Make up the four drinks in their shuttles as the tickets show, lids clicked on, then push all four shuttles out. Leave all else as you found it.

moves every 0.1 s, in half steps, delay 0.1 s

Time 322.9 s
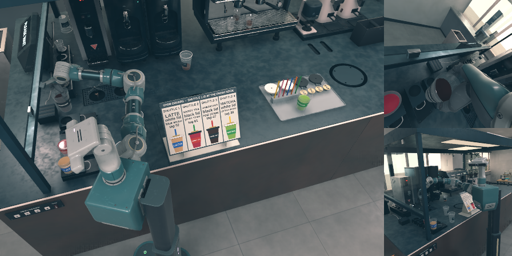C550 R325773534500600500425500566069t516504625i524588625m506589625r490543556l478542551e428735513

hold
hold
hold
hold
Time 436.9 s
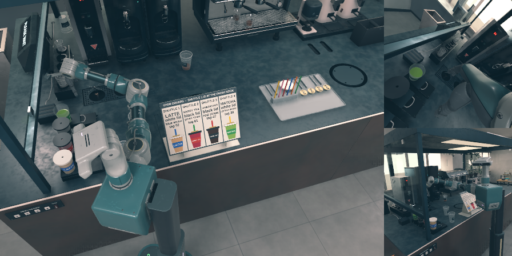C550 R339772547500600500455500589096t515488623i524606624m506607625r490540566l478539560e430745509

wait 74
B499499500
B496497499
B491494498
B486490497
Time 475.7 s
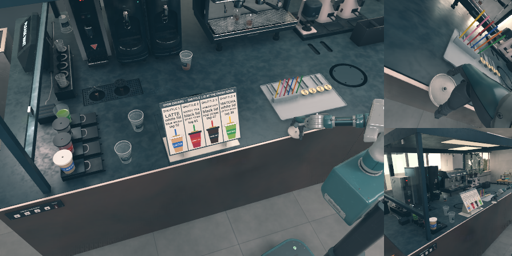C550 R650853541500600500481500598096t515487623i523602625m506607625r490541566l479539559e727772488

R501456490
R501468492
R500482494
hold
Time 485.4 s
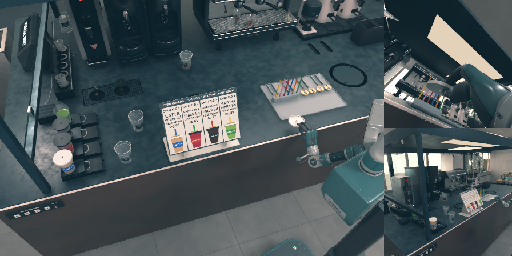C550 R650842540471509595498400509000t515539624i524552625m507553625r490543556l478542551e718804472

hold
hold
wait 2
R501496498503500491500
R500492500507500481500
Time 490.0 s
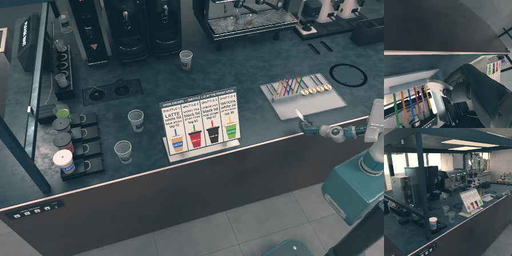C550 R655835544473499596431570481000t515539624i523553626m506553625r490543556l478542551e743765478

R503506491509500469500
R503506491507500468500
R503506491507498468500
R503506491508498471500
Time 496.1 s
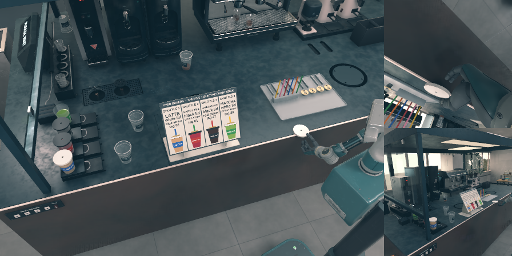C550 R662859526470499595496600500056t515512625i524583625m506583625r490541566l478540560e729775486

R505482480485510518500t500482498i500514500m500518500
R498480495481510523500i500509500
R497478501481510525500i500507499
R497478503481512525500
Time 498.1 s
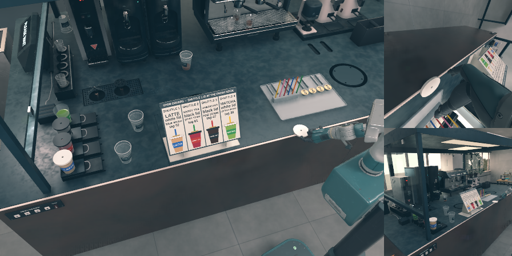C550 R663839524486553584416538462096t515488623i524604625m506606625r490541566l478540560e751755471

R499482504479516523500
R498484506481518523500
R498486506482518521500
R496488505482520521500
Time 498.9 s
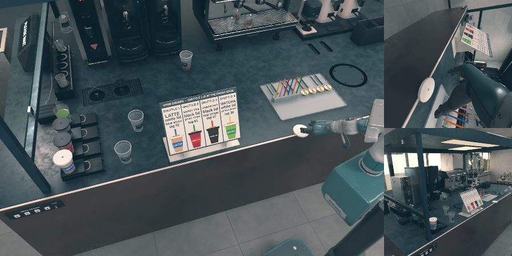C550 R662835527488571569401500483096t515488623i524604625m506606625r490541566l478540560e753754469

R495496509485526514500
R495498509483526513500
R497498509483528511500
R495498509484530509500
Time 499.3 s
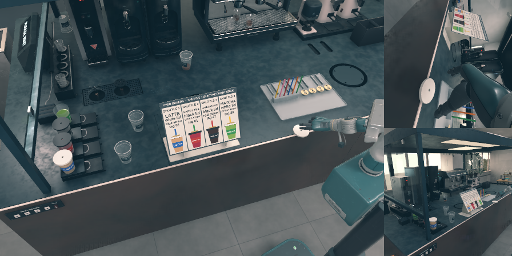C550 R662834529493579561401488504096t515488623i524604625m506606625r490541566l478540560e753756470

R493500508484530509500
R495502509484528509500
R497502509484528509500
R495502509484528509500e487504514
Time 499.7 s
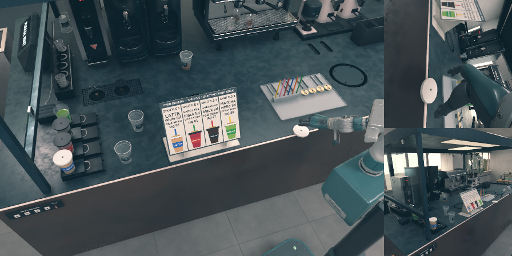C550 R661835532499586551405483527096t515488623i524604625m506606625r490541566l478540560e751758471

R493502508485530507500
R494500511485530507500
R495502509484528509500
R497502509484528509500
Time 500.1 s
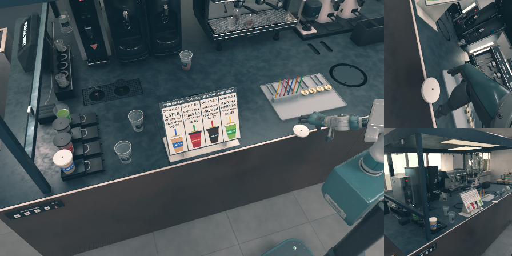C550 R660836534504592540415482550096t515488623i524604625m506606625r490541566l478540560e748760474

R497502509484528509500
R494502511484530509500
R496502511485530507500
R497502509485528507500
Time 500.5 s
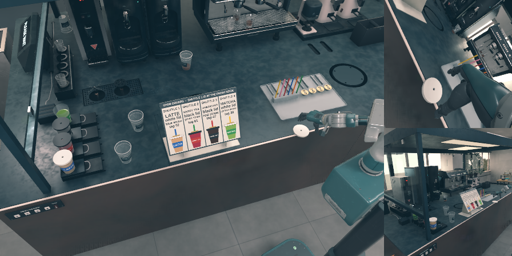C550 R660837537505597525432485571096t515488623i524604625m506606625r490541566l478540560e745762478

R497500509484528509500
R495502509484528509500
R496504511484530509500
R496510511484528509500
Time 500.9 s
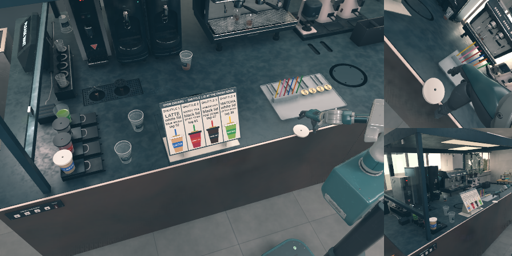C550 R659838539503599514447490584096t515488623i524604625m506606625r490541566l478540560e742764479

R495520513485526507500
R495534513490518505500
R494542511497508503500
R495536507500504500500e484512509
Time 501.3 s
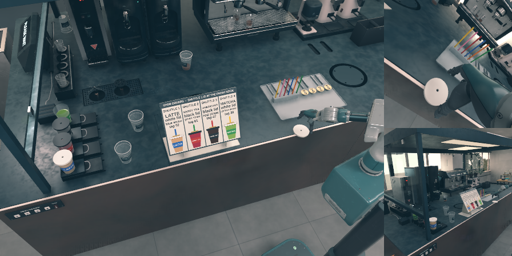C550 R658843542499600503464497593096t515488623i524604625m506606625r490541566l478540560e738767482

R499524504
R498510499
hold
hold
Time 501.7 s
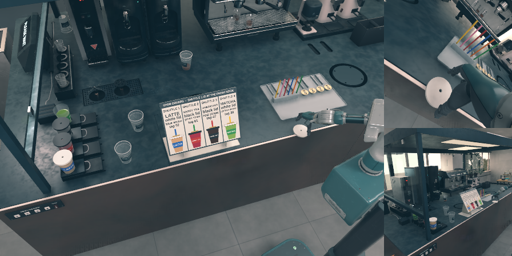C550 R658849543499600503466497594096t515488623i524604625m506606625r490541566l478540560e736769483

hold
hold
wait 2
R499514502
R501530504
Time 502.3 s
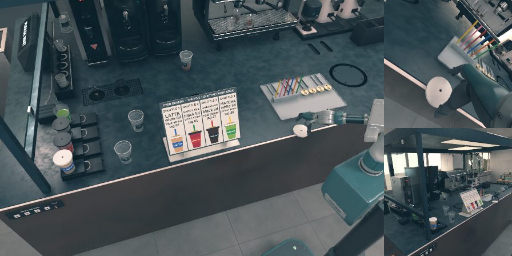C550 R658849543499600503466497594096t515488623i524604625m506606625r490541566l478540560e736769483

R499536502
R498530499
R499522497
R501516496
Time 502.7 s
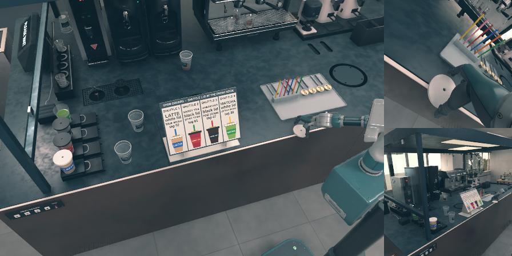C550 R658856544499600503466497594096t515488623i524604625m506606625r490541566l478540560e734773484

R499508496
R499502497500498500500
hold
R499500497
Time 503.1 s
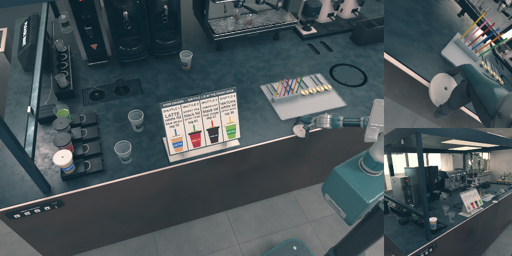C550 R658858544499600503465497594096t515488623i524604625m506606625r490541566l478540560e733774483

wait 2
R499502497t500505501i500494500m500494500
R499504497t500511501i500489500m500489500
Rt500512501i500488500m500487500
Rt500507501i501500500m500487501
Ri500496501m500499501
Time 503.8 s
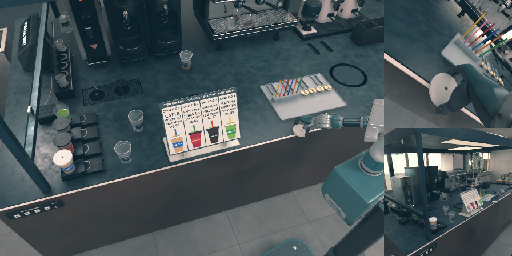C550 R658858544499600504465496594090t515494624i524597625m506600625r490541566l478540560e733774484

Rt501512502i499491502m500498501r500500498l501500498
Rt501519503i498487502m500495501r500500497
Rt501520502m500493501l501500497
Ri499486501m500492500r500500497
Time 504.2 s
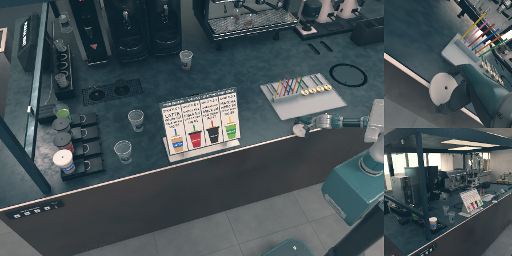C550 R658858544499600504465496594087t515496625i524598625m506599625r490541564l479540558e733774483

Ri499485501r500500497l501500498
Rl500500498
Rr500500497l500500498
hold
Rm500493501r500501497l500501498
R500500494
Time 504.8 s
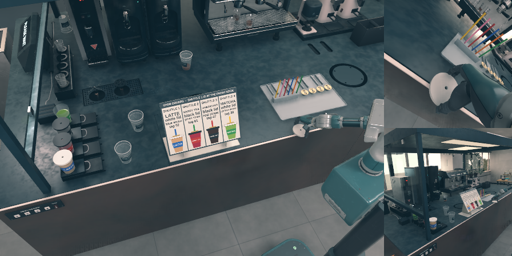C550 R657858544499600504465496594087t515496625i524598625m506598625r490540560l479540554e733774483

R498486499
R495470507r500501498l500501498
R489452526498500499500
R485442543496500499500
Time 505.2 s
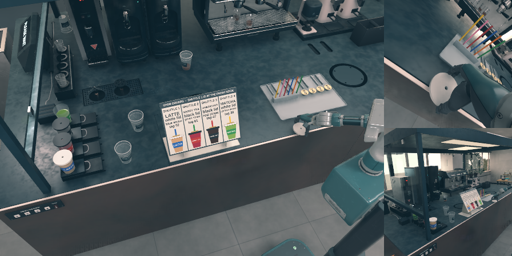C550 R657852547499600503465497594087t515496624i524597625m506598625r490542557l478541552e733772485

R483434549496500499500r500501499
R483426543496500499500
R490412528e495468513
R495402513e506464506
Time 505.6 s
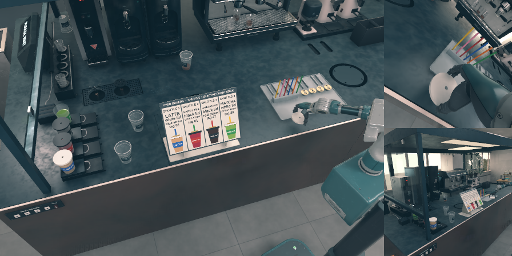C550 R654839556500600500465500594087t515496624i524597625m506598625r490543556l478541551e730769488

R499398504e509462503
R499398502
R507400505500502500500
R521402507500504500500
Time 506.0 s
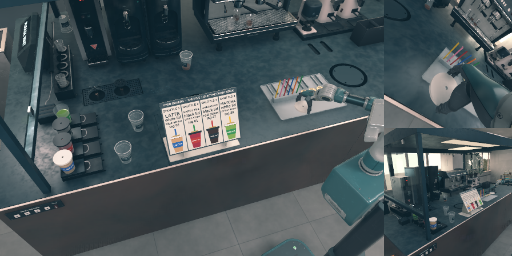C550 R654817558500600500465500594087t515496624i524597625m506598625r490543556l478541551e731761489

R540408507500508500500
R556418509500512500500
R568430511500514500500
R576436514500514500500
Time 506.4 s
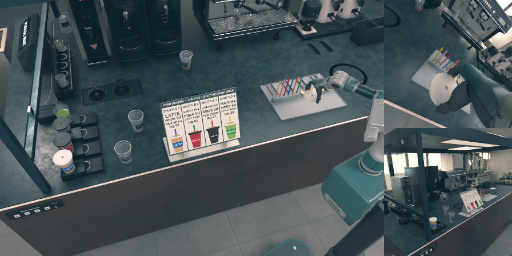C550 R663799561500600501472499596087t515496624i524597625m506598625r490543556l478541551e736755487

R580440515500516500500
R580442513498516499500
R578440512500516500500
R576442512500516500500
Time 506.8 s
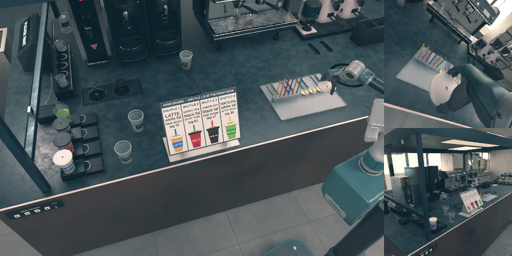C550 R681786565500600500484500599087t515496624i524597625m506598625r490543556l478541551e742751482

R563454509500512500500
R544466507500508500500
R523482502
Rt502519501m501494500
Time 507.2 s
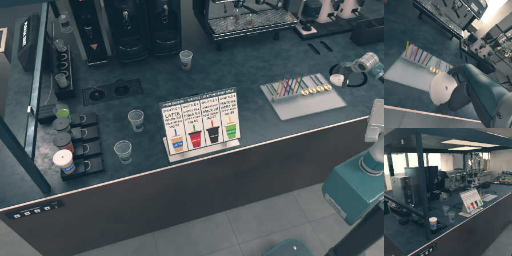C550 R693777568499600500492500600087t515496624i524597625m506598625r490543556l478541551e745748479

hold
hold
hold
hold
B502502501
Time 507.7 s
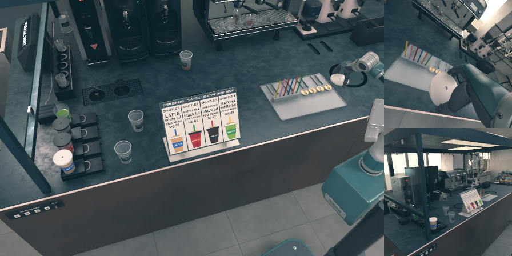C550 R693777568500600500492500600087t515496624i524597625m506598625r490543556l478541551e745748479

B505504503
B509508505
B513512507
B517515509
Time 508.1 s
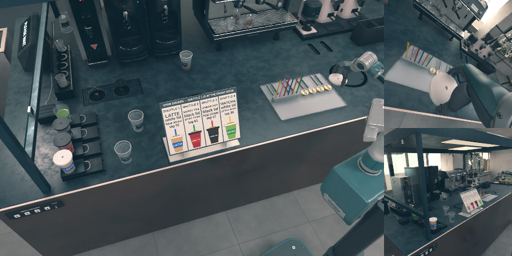C550 R690777569499600500491500600087t515496624i524597625m506598625r490543556l478541551e742748481

R497496497 B520518511
B523521513
B526524515
B529527517
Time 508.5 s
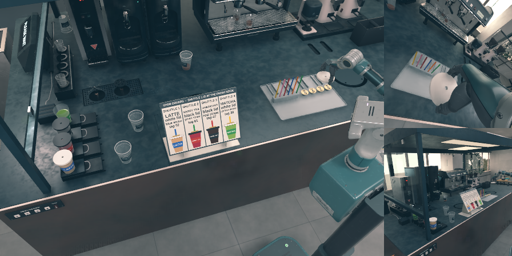C550 R670777574499600500487500599087t515496624i524597625m506598625r490543556l478541551e723748489

B532530519
B535533520
B538535522
B540538523
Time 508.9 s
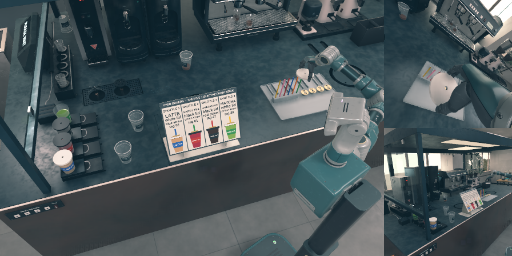C550 R645777580499600500482500598087t515496624i524597625m506598625r490543556l478541551e705748497

B542540525
Ri498485502 B545542526
B547544527
B548545528
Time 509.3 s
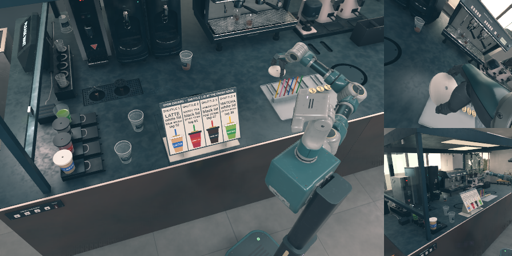C550 R606777586500600500475500597087t515496624i524597625m506598625r490543556l478541551e672748507

B550547529
B551548530
B552550530
B553551531
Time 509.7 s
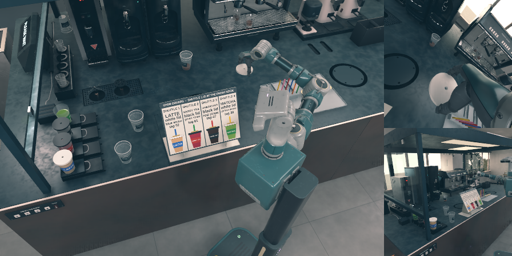C550 R555777590500600500466500594087t515496624i524597625m506597625r490543556l478541551e623748519

B554551531
B554551532
B554552532
B555552531
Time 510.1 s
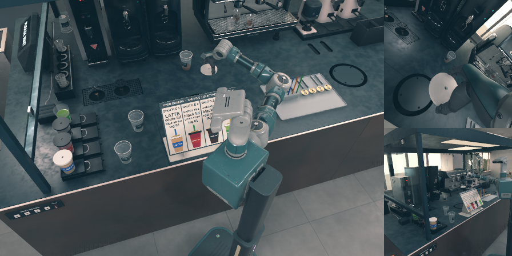C550 R505777589500600500457500590087t515496624i524597625m506597625r490543556l478541551e579748524

B554551531
B553551531
B553550531
B552549530
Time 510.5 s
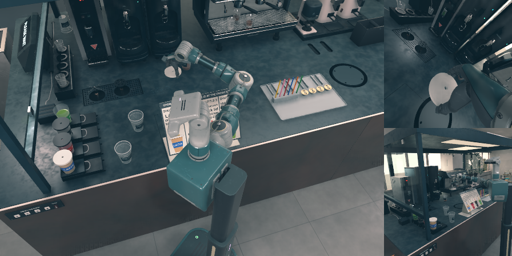C550 R461777583500600500449500586087t515496624i524597625m506597625r490543556l478541551e546748526

B551548529
B549546528
B547544528
B545543527
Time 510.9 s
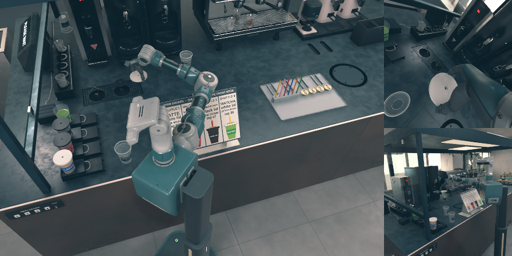C550 R410777573500600500441500581087t515496624i524597625m506597625r490543556l478541551e496748524

B544541525
B542539523
B539536523
B536534521
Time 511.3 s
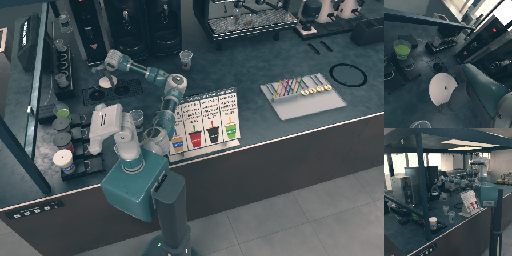C550 R376777563500600500436500577087t515496624i524597625m506597625r490543556l478541551e470748520

B533531519
B531529517
B528525516
B524522514
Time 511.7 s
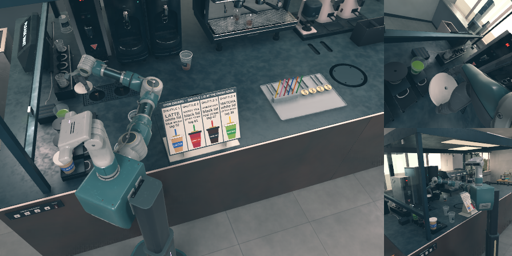C550 R347777552500600500431500573087t515496624i524597625m506597625r490543556l478541551e443748515

B521519512
B518516510
B514513508
B510510506
